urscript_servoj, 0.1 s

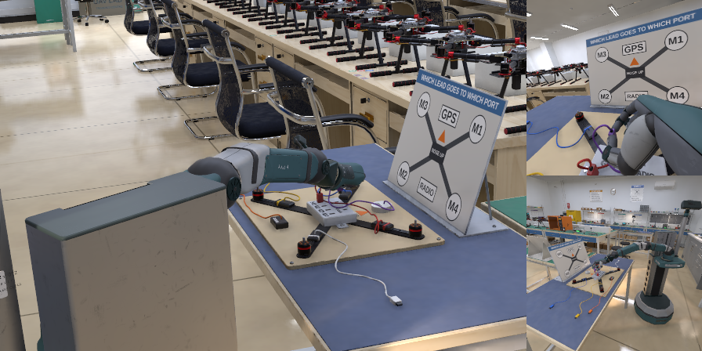R joints 73 70 37 12 63, 357 -836 73, 68 -39 -62, -47 -88 3, 2, tips 17 34 106, 18 58 108, 7 45 62. Torso joints 529. Base. Camera -960 519 705, 73 -62 -30, -66 -75 -6
servoj([1.2710, 1.2219, 0.6396, 0.2068, 1.0939])
rq_move(249)
set_thumb([0.017, 0.034, 0.106])
set_index([0.018, 0.058, 0.108])
set_middle([0.007, 0.045, 0.062])
set_torso([0.529])
set_base([0.000, 0.000, 0.0000])

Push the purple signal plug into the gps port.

servoj([1.2695, 1.2581, 0.5862, 0.2235, 1.1021])
rq_move(255)
set_thumb([0.018, 0.042, 0.102])
set_index([0.019, 0.050, 0.104])
set_base([0.000, 0.000, -0.0004])
